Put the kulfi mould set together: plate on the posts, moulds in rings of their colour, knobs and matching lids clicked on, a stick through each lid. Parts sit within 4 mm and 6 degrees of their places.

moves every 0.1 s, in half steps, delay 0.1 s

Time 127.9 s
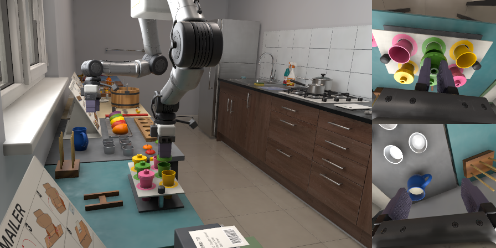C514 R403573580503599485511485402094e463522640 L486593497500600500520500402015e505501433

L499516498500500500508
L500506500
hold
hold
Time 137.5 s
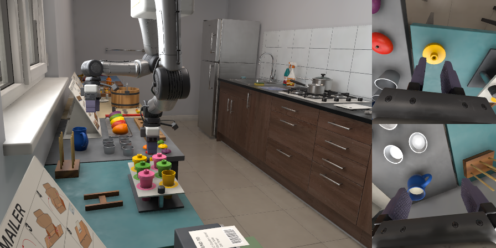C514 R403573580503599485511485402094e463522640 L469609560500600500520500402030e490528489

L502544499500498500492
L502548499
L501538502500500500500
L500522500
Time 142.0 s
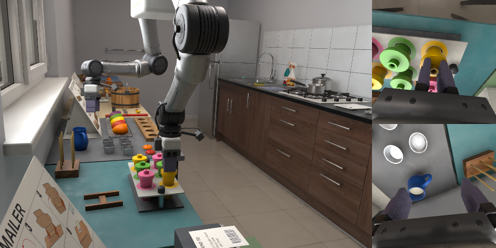C514 R403573580503599485511485402094e463522640 L490596480500600500520500402019e507491425

hold
hold
L500506500
L500512500
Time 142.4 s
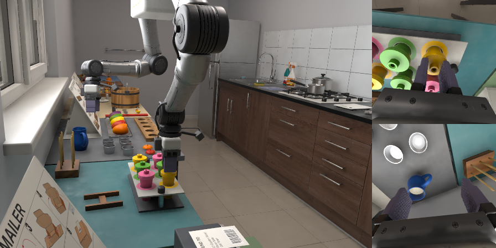C514 R403573580503599485511485402094e463522640 L490596480500600500520500402023e507491425

L500514500
L500512500
L500516500
L500518500
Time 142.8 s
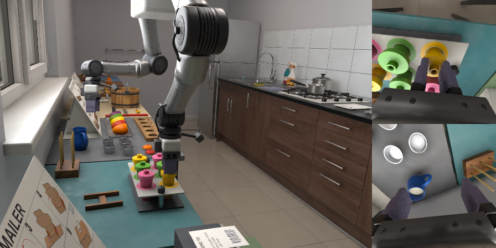C514 R403573580503599485511485402094e463522640 L490597480500600500520500402023e507492426

hold
hold
L498492501
L496466501
L483434507e494470475
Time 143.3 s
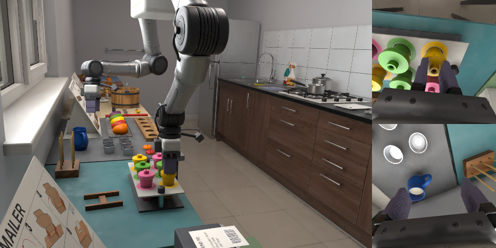C514 R403573581503599485511485402094e463522640 L490595481500600500520500402023e508491425

L466416513500500500495e487468473
L439424526
L421444536
L407468544
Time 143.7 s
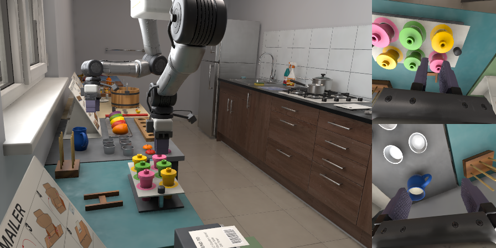C514 R403573580503599485511485402094e463522640 L479580485500600500520500402018e504488421

L401484544
L399494545
L401496544e435550533
L401498544
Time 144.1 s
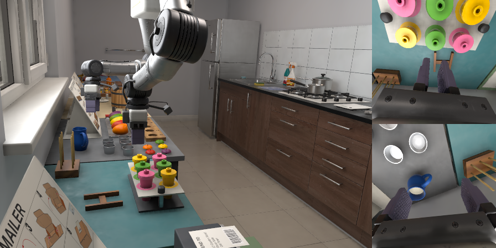C514 R403573580503599485511485402094e463522640 L459578494500600500520500402018e493498427

L401498544
L401500544
L401500544
L401498544
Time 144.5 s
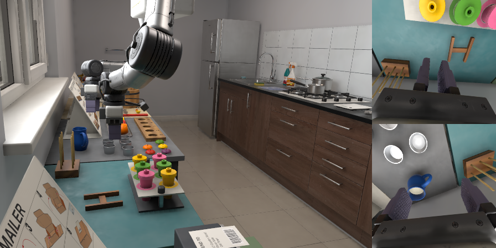C514 R403573580503599485511485402094e463522640 L438578503500600500520500402018e478507436

L401498544e423526548
L401498544e421522548
L400498542e422518552
L401502544
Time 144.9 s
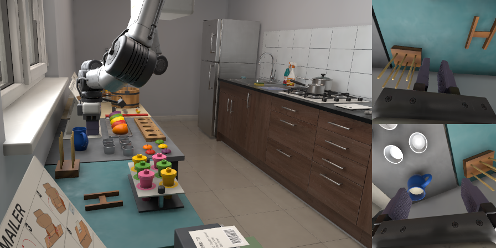C514 R403573580503599485511485402094e463522640 L418577512500600500520500402018e463512446

L405504543
L421510536
L443514525
L473512513
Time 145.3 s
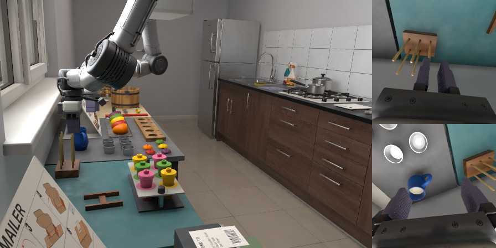C514 R403573580503599485511485402094e463522640 L401579519500600500520500402018e451514457

hold
hold
hold
L500528500
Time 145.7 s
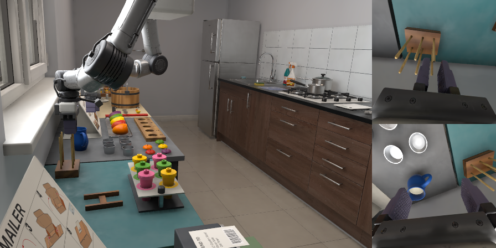C514 R403573580503599485511485402094e463522640 L400580520500600500520500402018e450514458

L503554501500500500494
L503560501
L502546499
L500526500
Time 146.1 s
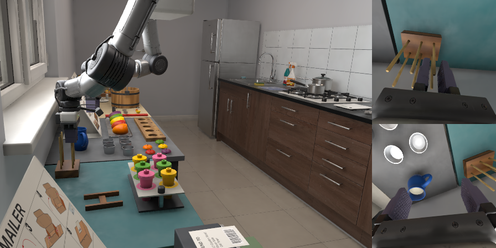C514 R403573580503599485511485402094e463522640 L400590520500600500520500402016e451517461

L500510500
hold
L499500498500500500487
hold
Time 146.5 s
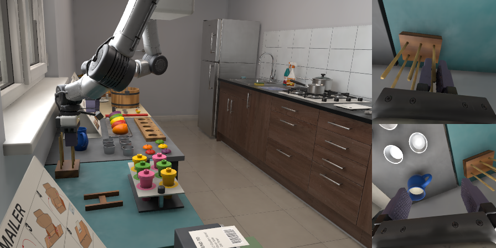C514 R403573580503599485511485402094e463522640 L400591520500600500520500402005e451517462

hold
hold
L500498500
L500486500
L500472500e493492485
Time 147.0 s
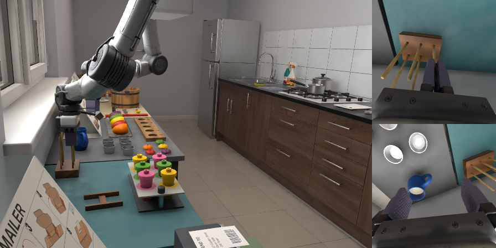C514 R403573580503599485511485402094e463522640 L400590520500600500520500402005e451517462

L500454500
L506444498
L533446485
L566454469
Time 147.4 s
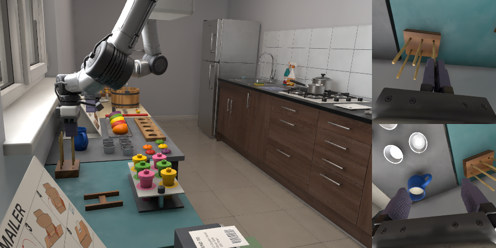C514 R403573581503599485511485402094e463522640 L402580519500600500520500402005e452514456

L593464458
L605470454
L607476453e575474432
L607478453e574468434
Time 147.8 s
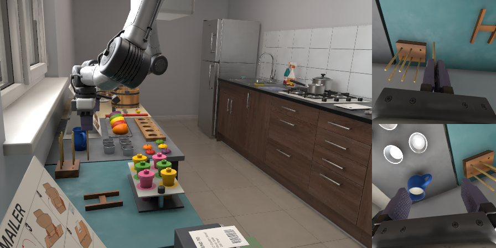C514 R403573580503599485511485402094e463522640 L422573510500600500520500402005e466511443

L608478451e577462438
L609478453e580458441
L607476453e578452443
L605476454e575448447
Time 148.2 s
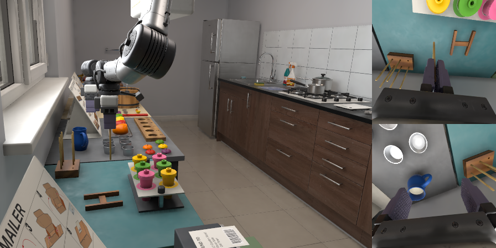C514 R403573580503599485511485402094e463522640 L445568500500600500520500402005e482502430

L605476454e574440449
L606478451
L606478451
L604478452
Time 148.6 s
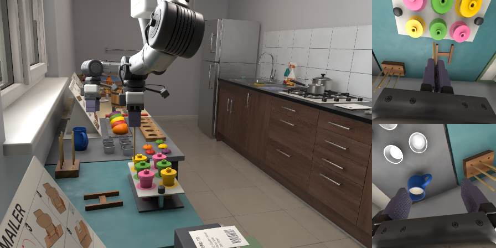C514 R403573580503599485511485402094e463522640 L467563490500600500520500402005e498488420

L605484454
L603492454
L583508463
L557522473
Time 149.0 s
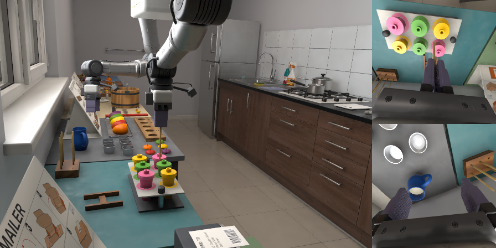C514 R403573580503599485511485402094e463522640 L487562482500600500520500402005e508474415

L528520489
L510508497
hold
hold
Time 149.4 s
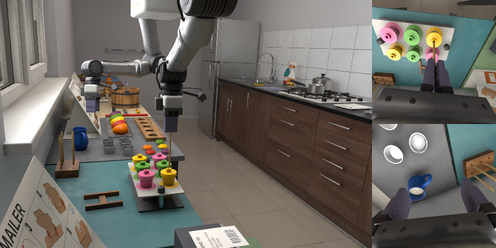C514 R403573580503599485511485402094e463522640 L490564480500600500520500402005e509473414

hold
L500504500
L497510499
L497526499
L500546500
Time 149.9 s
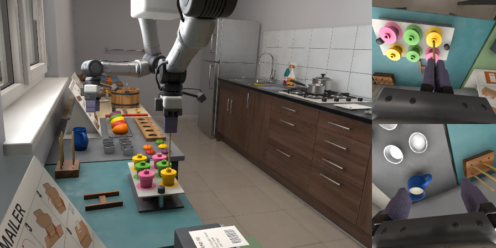C514 R403573580503599485511485402094e463522640 L490566480500600500520500402005e509474415

L501574502e490544520
L500594500e488556527
L497592499e488554529
L500574500500500500514e491544526
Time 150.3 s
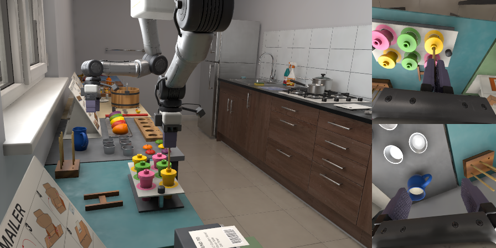C514 R403573580503599485511485402094e463522640 L490582480500600500520500402005e507484420

L500544500
hold
hold
hold
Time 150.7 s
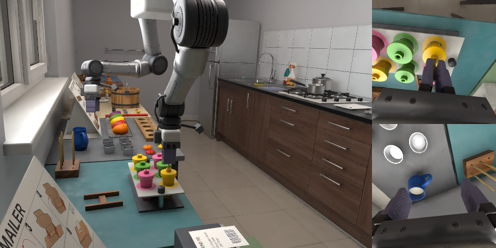C514 R403573580503599485511485402094e463522640 L490590480500600500520500402017e506488422

hold
hold
hold
L500476500
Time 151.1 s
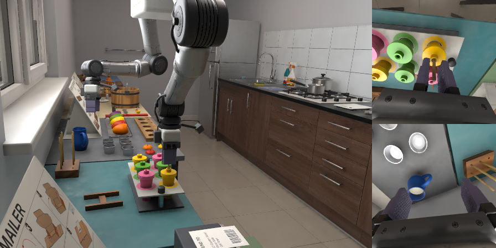C514 R403573580503599485511485402094e463522640 L490589480500600500520500402019e506488422

L496448501
L480424511
L461416521
L434432536
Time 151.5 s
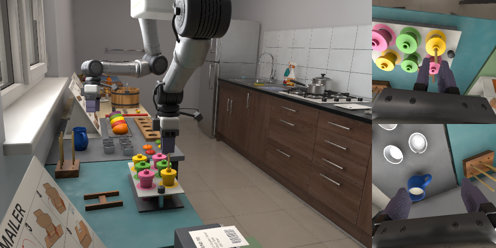C514 R403573580503599485511485402094e463522640 L486576482500600500520500402019e507482419

L416458546
L402484554e447558525
L400498555
L399506553
